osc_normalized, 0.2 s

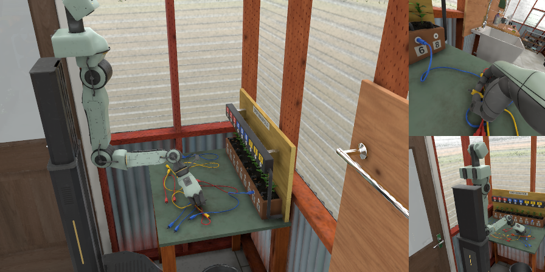R 492 -182 23, 34 3 -94, 9 -100 0, 0, tips 23 42 129, 25 67 132, 8 52 81, -13 49 72. Base. Camera 235 -1622 1121, 17 88 -45, 98 -20 -2

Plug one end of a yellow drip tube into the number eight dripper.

[0.000, 0.000, 0.011, 0.000, 0.000, 0.000, 1.00, 0.000, 0.000, 0.000, 0.000, 0.000, 0.000, 0.000, 0.000, -0.016, 0.000, 0.002, -0.011, 0.000, 0.000, 0.000]
